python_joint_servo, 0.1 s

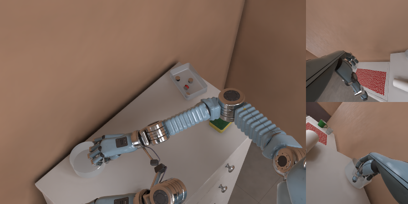R joints 40 70 -34 96 42 -40 32, 658 -323 67, 22 -9 -97, 97 16 21, 3, tips 16 75 125, 24 94 126, 6 94 126, -11 90 121, -28 95 106. L joints 104 38 -50 81 57 -97 58, 620 -4 348, 0 0 -100, -100 0 0, 108, tips 16 -23 126, 25 -155 127, 6 -155 127, -11 -156 122, -28 -156 103. Torso joints 425. Camera 526 441 1526, -3 -57 -82, -100 3 2
right.servo_j([0.699, 1.219, -0.590, 1.681, 0.739, -0.704, 0.565])
right.gripper.move(0.003)
right.move_thumb(0.016, 0.075, 0.125)
right.move_index(0.024, 0.094, 0.126)
right.move_middle(0.006, 0.094, 0.126)
right.move_ring(-0.011, 0.090, 0.121)
right.move_little(-0.028, 0.095, 0.106)
left.servo_j([1.811, 0.656, -0.868, 1.422, 0.992, -1.688, 1.005])
left.gripper.move(0.108)
left.move_thumb(0.016, -0.023, 0.126)
left.move_index(0.025, -0.155, 0.127)
left.move_middle(0.006, -0.155, 0.127)
left.move_ring(-0.011, -0.156, 0.122)
left.move_little(-0.028, -0.156, 0.103)
torso.move(0.425)

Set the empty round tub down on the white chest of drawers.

right.servo_j([0.663, 1.176, -0.591, 1.646, 0.690, -0.645, 0.574])
right.gripper.move(0.000)
right.move_thumb(0.016, 0.081, 0.124)
right.move_index(0.024, 0.089, 0.124)
right.move_middle(0.006, 0.095, 0.126)
right.move_ring(-0.011, 0.089, 0.121)
right.move_little(-0.029, 0.094, 0.105)
